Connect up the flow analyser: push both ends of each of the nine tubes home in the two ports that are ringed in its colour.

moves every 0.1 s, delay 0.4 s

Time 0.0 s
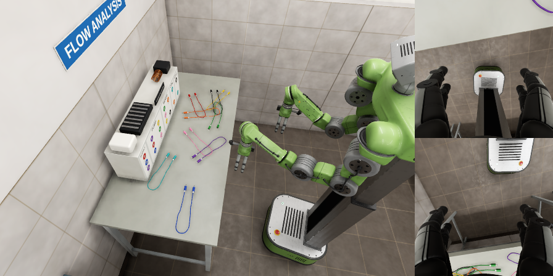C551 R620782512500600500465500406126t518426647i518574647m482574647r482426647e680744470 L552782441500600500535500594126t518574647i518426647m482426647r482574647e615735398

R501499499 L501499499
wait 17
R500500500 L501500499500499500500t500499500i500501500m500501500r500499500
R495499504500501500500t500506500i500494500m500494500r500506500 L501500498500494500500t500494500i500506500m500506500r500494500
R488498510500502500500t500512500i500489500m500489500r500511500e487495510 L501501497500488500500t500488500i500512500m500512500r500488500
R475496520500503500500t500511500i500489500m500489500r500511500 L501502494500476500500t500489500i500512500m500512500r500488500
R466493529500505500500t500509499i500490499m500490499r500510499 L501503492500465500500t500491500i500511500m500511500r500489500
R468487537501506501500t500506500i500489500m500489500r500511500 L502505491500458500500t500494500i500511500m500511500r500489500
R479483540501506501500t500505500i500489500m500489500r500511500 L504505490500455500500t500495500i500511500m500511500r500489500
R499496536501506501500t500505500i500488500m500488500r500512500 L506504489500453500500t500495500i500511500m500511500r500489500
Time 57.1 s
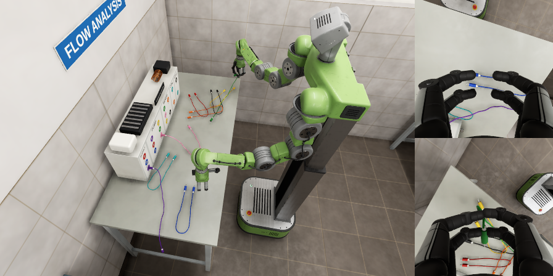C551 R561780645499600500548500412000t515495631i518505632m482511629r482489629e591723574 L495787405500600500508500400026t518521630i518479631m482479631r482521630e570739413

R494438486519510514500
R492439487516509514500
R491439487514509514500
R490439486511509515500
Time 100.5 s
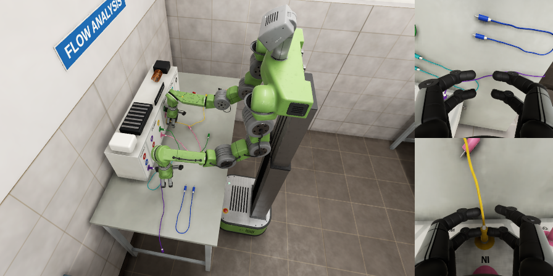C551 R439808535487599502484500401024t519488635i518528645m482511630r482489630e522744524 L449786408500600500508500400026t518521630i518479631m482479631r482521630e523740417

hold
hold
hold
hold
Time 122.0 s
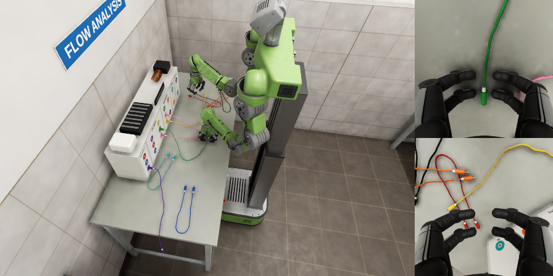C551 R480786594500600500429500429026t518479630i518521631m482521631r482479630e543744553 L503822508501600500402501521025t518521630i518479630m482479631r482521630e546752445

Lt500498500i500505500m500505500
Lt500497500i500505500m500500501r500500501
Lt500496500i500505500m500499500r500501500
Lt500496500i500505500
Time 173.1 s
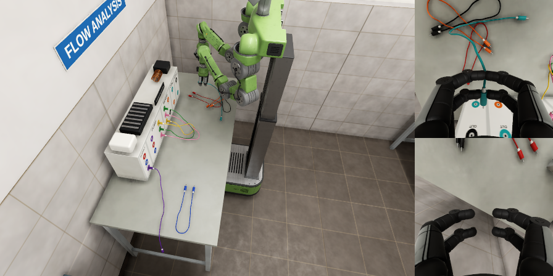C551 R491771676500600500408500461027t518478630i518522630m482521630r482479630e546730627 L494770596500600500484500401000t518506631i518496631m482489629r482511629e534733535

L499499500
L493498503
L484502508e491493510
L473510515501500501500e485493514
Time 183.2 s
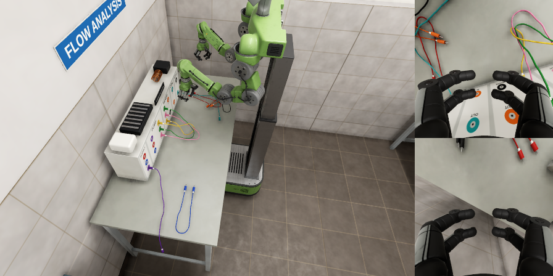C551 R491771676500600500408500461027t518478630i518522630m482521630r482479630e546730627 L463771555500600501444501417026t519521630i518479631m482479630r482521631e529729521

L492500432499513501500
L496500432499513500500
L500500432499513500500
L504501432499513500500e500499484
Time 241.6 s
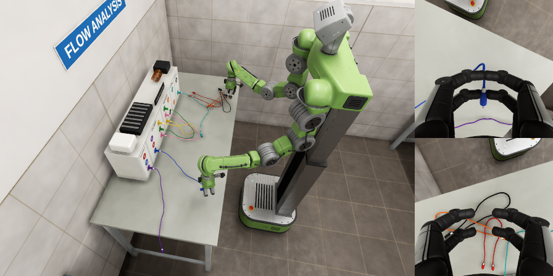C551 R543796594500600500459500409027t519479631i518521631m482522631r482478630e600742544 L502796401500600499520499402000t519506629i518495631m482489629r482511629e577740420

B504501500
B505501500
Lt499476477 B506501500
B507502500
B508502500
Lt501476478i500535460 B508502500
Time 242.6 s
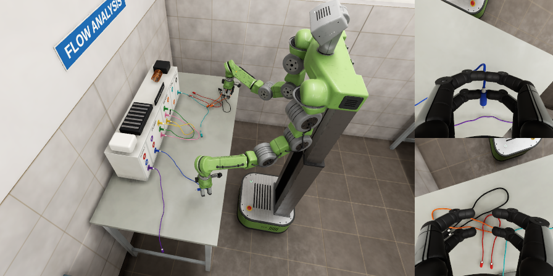C551 R538796594500600500459500409027t519479631i518521631m482522631r482478630e596742543 L498796401500600499520499402000t518506629i518496629m482489629r482511629e572740420

Lt501476477i500536459m500536466r500464466 B511503500
Li500537458 B511503500
B510502500
Lt499475477 B510502500
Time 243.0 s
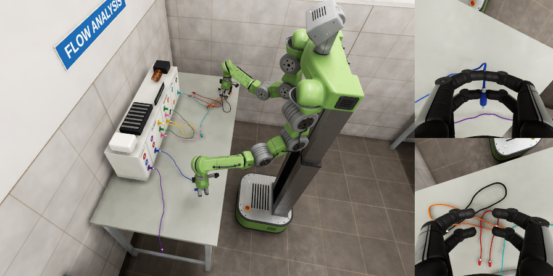C551 R534796594500600500459500409027t519479631i518521631m482522631r482478630e591742543 L493796401500600499520499402000t518505630i518495631m482489629r482511629e568740419

B510502500
B510502500
B509502500
Lt500474476 B509502500
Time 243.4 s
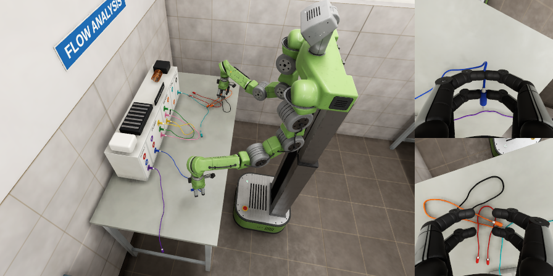C551 R529796593500600500459500409027t519479631i518521631m482522631r482478630e587742543 L489796400500600499520499402000t519506630i518496630m482489629r482511629e564740419

B508502500
B507502500
B506502500
B505501500
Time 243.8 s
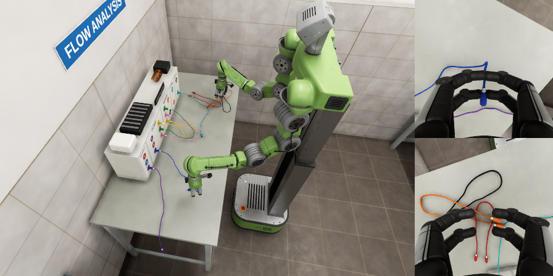C551 R525796593500600500459500409027t519479631i518521631m482522631r482478630e583742543 L485796400500600499520499402000t518506630i518496631m482489629r482511629e560740419

B504501500
hold
B501500500
hold
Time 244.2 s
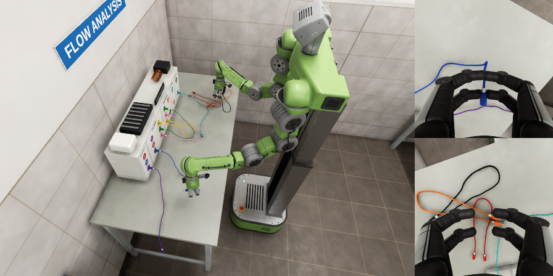C551 R523796593500600500459500409027t519479631i518521631m482522631r482478630e580742542 L482796400500600499520499402000t518505630i518496631m482489629r482511629e557740419

B501500500
B502501500
B504501500
B505501500
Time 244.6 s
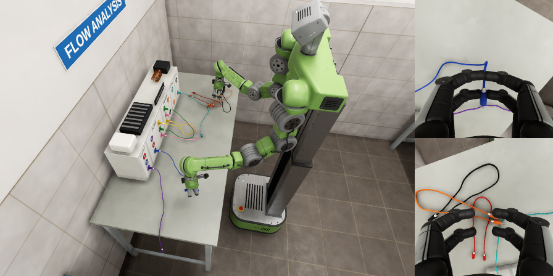C551 R522796593500600500459500409027t519479631i518521631m482522631r482478630e579742542 L482796400500600499520499402000t518505630i518496631m482489629r482511629e556740419

B506501500
B507502500
B507502500
B508502499
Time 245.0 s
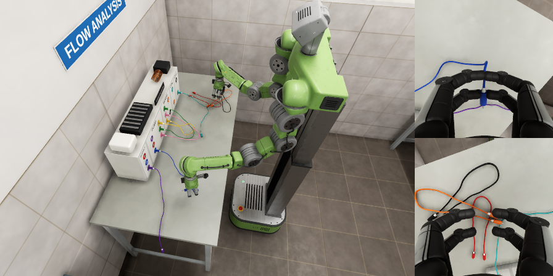C551 R521796593500600500459500409027t519479631i518521631m482522631r482478630e578742542 L480796400500600499520499402000t518505630i518496631m482489629r482511629e555740419

B509502499
B510502500
B510502501
B510502500
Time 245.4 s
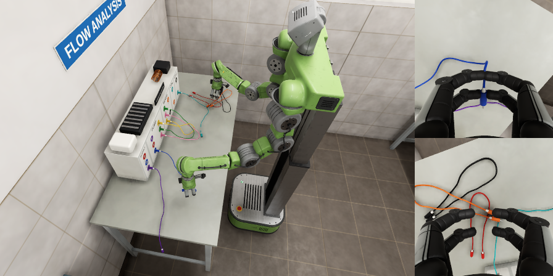C551 R518796593500600500459500409027t519479631i518521631m482522631r482478630e575742542 L477796400500600499520499402000t518505630i518496631m482489629r482511629e552740418

B511503500
B511503500
B511503500
B510502500
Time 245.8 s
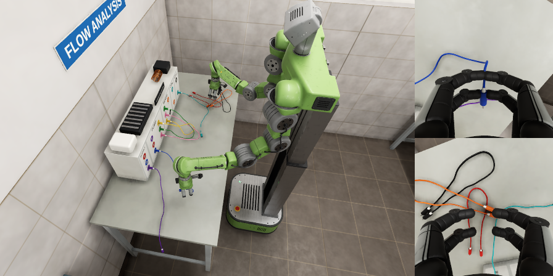C551 R513796593500600500459500409027t519479631i518521631m482522631r482478630e571742542 L473796399500600499520499402000t518505630i518496631m482489629r482511629e547740418

B510502500
B510502500
B510502500
B509502500
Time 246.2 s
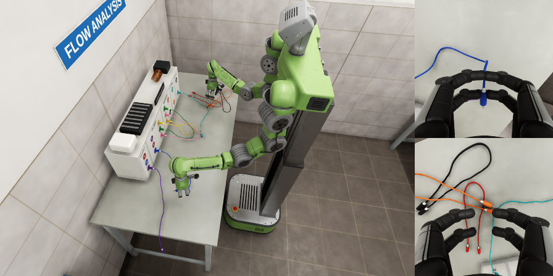C551 R509796592500600500459500409027t519479631i518521631m482522631r482478630e566742542 L468796399500600499520499402000t518505630i518496631m482489629r482511629e543740418

B508502500
B507502500
B506502500
B505501500
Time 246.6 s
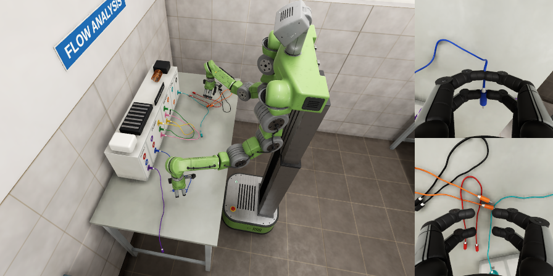C551 R505796592500600500459500409027t519479631i518521631m482522631r482478630e562742541 L464796399500600499520499402000t518505630i518496631m482489629r482511629e539740418

B504501500
B503500500
hold
hold
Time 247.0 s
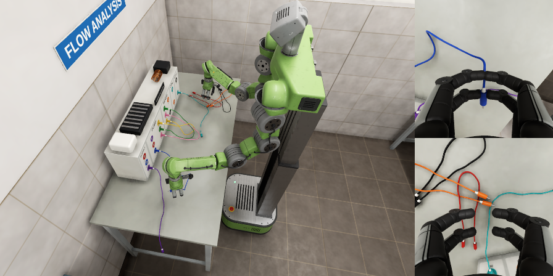C551 R502796592500600500459500409027t519479631i518521631m482522631r482478630e559742541 L461796399500600499520499402000t518505630i518496631m482489629r482511629e536740418

B501501500
B502501500
L501500499 B503501500
B504501500
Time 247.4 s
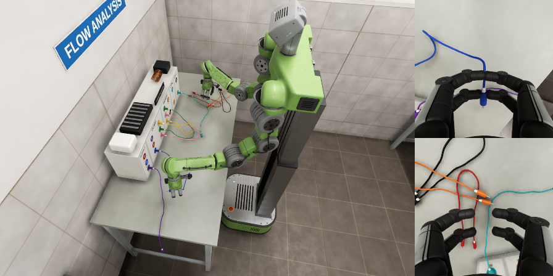C551 R501796592500600500459500409027t519479631i518521631m482522631r482478630e559742541 L461796399500600499520499402000t518505630i518496631m482489629r482511629e535740418

B506501500
B507501500
B508502500
B508502500
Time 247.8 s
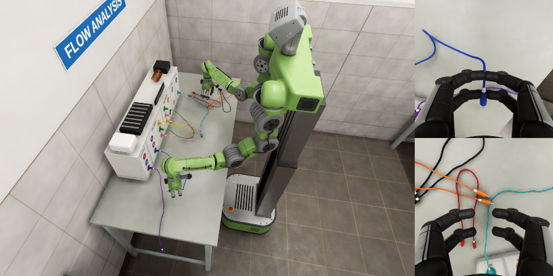C551 R500796592500600500459500409027t519479631i518521631m482522631r482478630e557742541 L460796398500600499520499402000t518505630i518496631m482489629r482511629e534740417

B509502500
B509502500
B510503499
B511503499
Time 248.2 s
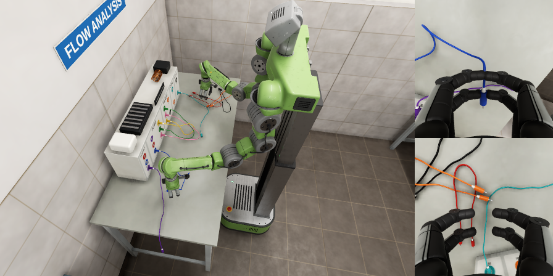C551 R497796592500600500459500409027t519479631i518521631m482522631r482478630e554742541 L456796399500600499520499402000t518505630i518496631m482489629r482511629e531740417

B511502500
B511502501
B511502500
B511503500
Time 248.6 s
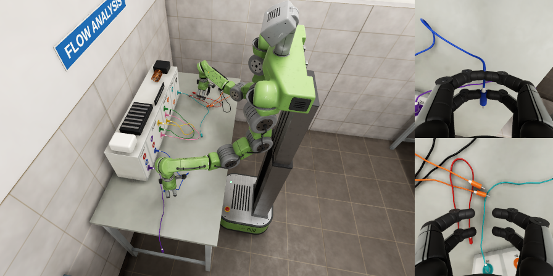C551 R493796592500600500459500409027t519479631i518521631m482522631r482478630e550742541 L452796398500600499520499402000t518505630i518496631m482489629r482511629e527740417

B510503500
B509502500
B509502500
B508502500
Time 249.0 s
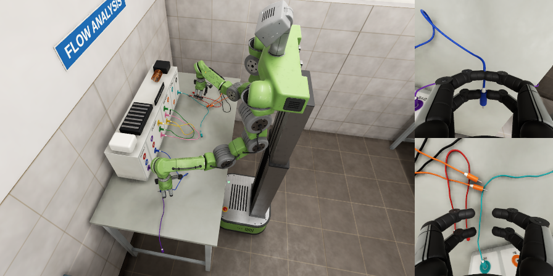C551 R488796592500600500459500409027t519479631i518521631m482522631r482478630e545742541 L447796398500600499520499402000t518505630i518496631m482489629r482511629e522740417

B508502500
B507501500
B506501500
B504501500
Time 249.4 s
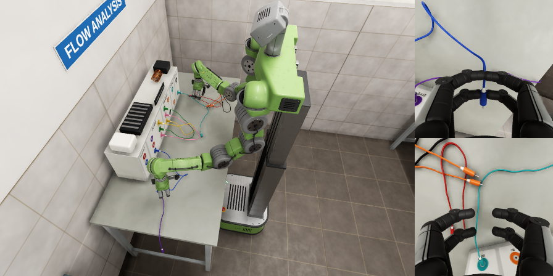C551 R484796591500600500459500409027t519479631i518521631m482522631r482478630e542742540 L444796398500600499520499402000t518505630i518496631m482489629r482511629e518740417

B503501500
hold
hold
hold
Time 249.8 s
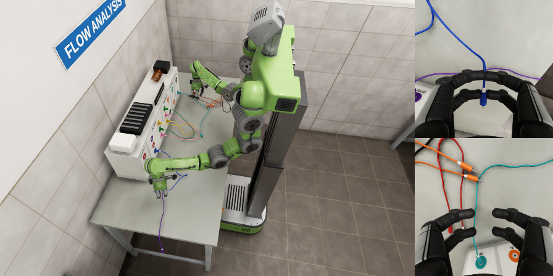C551 R482796591500600500459500409027t519479631i518521631m482522631r482478630e539742540 L441796398500600499520499402000t518505630i518496631m482489629r482511629e516740417

hold
hold
hold
hold
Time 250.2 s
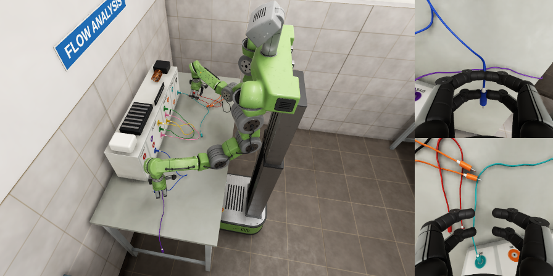C551 R481796591500600500459500409027t519479631i518521631m482522631r482478630e539742540 L441796398500600499520499402000t518505630i518496631m482489629r482511629e515740416

hold
hold
hold
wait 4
R500496506500501500500 L502495507500502500500
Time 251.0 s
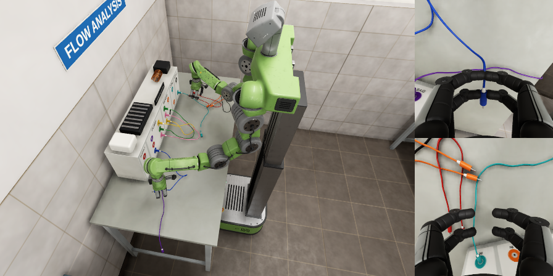C551 R481796591500600500459500409027t519479631i518521631m482522631r482478630e539742540 L441796398500600499520499402000t518505630i518496631m482489629r482511629e515740416

R498495515500502500500 L503491517500505501500
R494497530500504500500 L504487534500510502500
R491500543500505500500 L505485548500513502500
R488504553500506501500 L504482558500516502500
R487509557501507501500 L502484561501517502500
R488514554501507501500 L493494557501515502500
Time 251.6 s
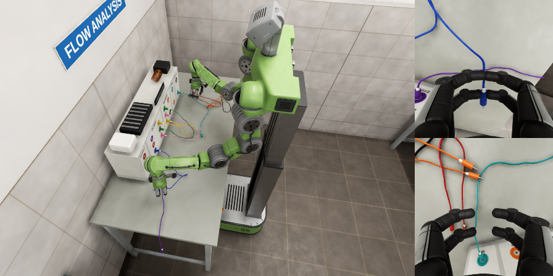C551 R481795595500600500457500410027t519479631i518521631m482522631r482478630e535740545 L441794402499600499515499401000t518505630i518496631m482489629r482511629e518740419

R490516546501506501500 L484505548501511501500
R493513532 L481512529501506501500
R496508519 L484513511
R499503508 L491508500
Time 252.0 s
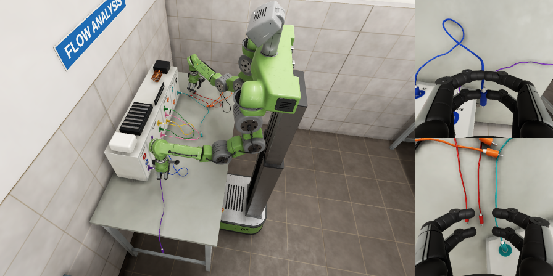C551 R475798617500600499449499414027t519479631i518521631m482521631r482478630e525733562 L442788426496600500492499400000t518505630i518496631m482489629r482511629e519740425

R501500501 L498502498
R502498498501501500500 L501499498501500500500
hold
hold
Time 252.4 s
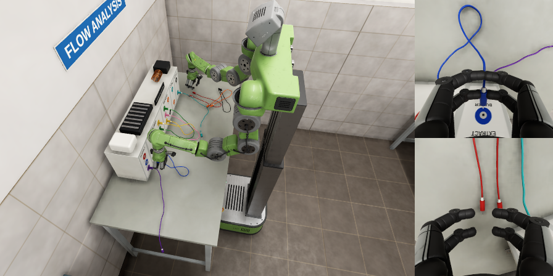C551 R472804630500600499446499416027t519479631i518521631m482521631r482478630e520727571 L434792437495600500485499401000t518505630i518496631m482489629r482511629e514740427

hold
hold
R500499499 L501500498
L501500497
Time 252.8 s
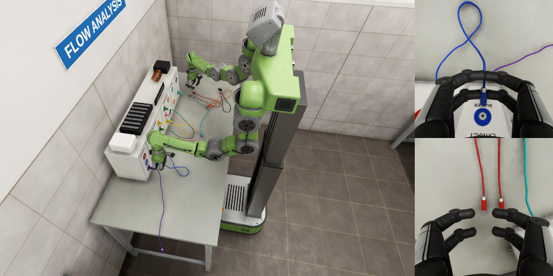C551 R473803629500600500445500416027t519479631i518521631m482521631r482478630e520727570 L434792437495600501485500401000t518505630i518496631m482489629r482511629e513740427

hold
R501499498
hold
hold
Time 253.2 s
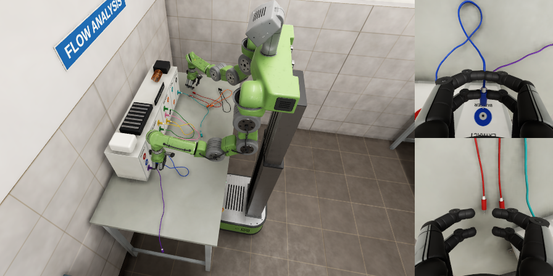C551 R472804630500600500445500416027t519479631i518521631m482521631r482478630e520727571 L434793437495600501485500401000t518505630i518496631m482489629r482511629e513740427

hold
hold
hold
L495500501500500499500
L488500502500500498500
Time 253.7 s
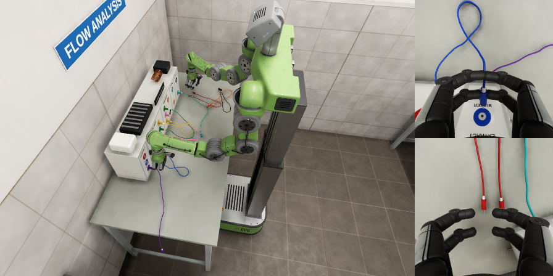C551 R472804630500600500445500416027t519479631i518521631m482521631r482478630e520727571 L434793437495600501485500401000t518505630i518496631m482489629r482511629e513740427

L485500503
L487500502
L492500500
L495499499
L497499499500500502500
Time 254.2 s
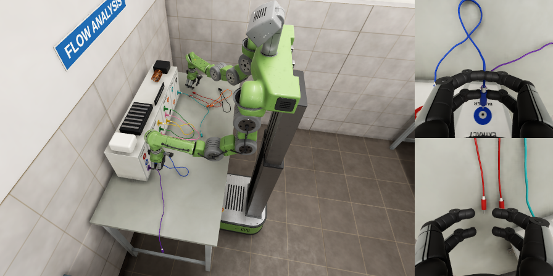C551 R472804630500600500445500416027t519479631i518521631m482521631r482478630e520727571 L431793438497600501485500401000t518505630i518496631m482489629r482511629e508739428

L496498500501500504500
L494498500501500506500
L491496501501500507500r500464465
L488495501501500506500m500536465
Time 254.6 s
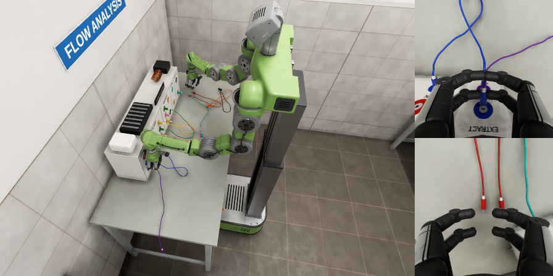C551 R472804630500600500445500416027t519479631i518521631m482521631r482478630e520727570 L427793438497600501485500401000t518505630i518496631m482489629r482511629e505738428

L484495502
L484495501500500503500
L483493501
L483493501
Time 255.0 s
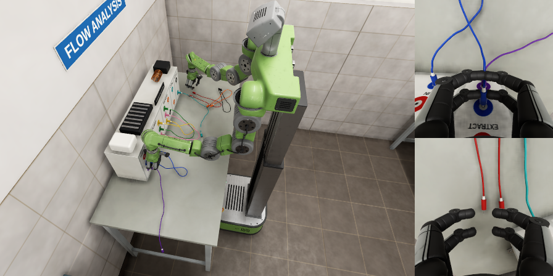C551 R472803630500600500445500416027t519479631i518521631m482521631r482478630e520727571 L425793439490600502485500401000t518505630i518496631m482489629r482511629e507740428

L486495501
Lr500463464
hold
hold
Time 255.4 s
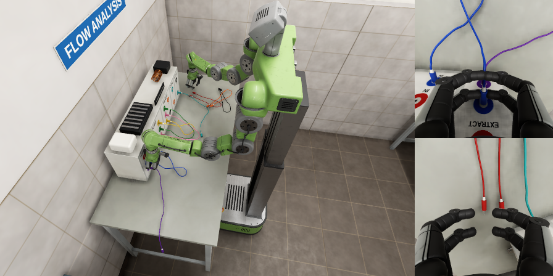C551 R473803629500600500445500416027t519479631i518521631m482521631r482478630e520726571 L423793439488599502486500401000t518505630i518496631m482489629r482511629e505739428

L493495500
L498496499500501501500
L502497499500501500500
L505497499500500499500
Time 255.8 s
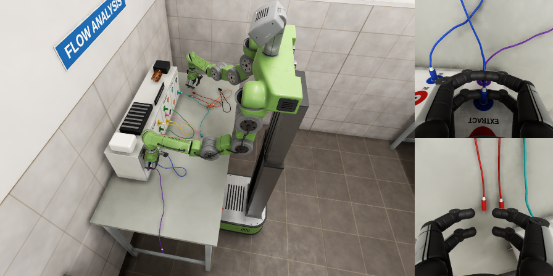C551 R473803629500600500445500416027t519479631i518521631m482521631r482478630e520726571 L423793439488599502486501401000t518505630i518496631m482489629r482511629e505739428

L505497499500500499500
hold
hold
R506501497 L503498499t501478479i500534464m500534469r500466469
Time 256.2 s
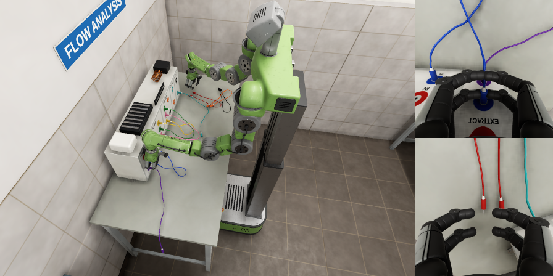C551 R471804630500600500445500416027t519479631i518521631m482521631r482478630e520726571 L423793439489599502485501401000t518505630i518496631m482489629r482511629e507740428

R509506495 L502498499500500502500t501491490i500518483m500520485r500480485
R514515492 Lt500509499i500494497m500499498r500501498
R518522491 L503496499t500515501i500483500m500490501r500510501
R517528491 L505492499t500514501i500481501m500488501r500511501
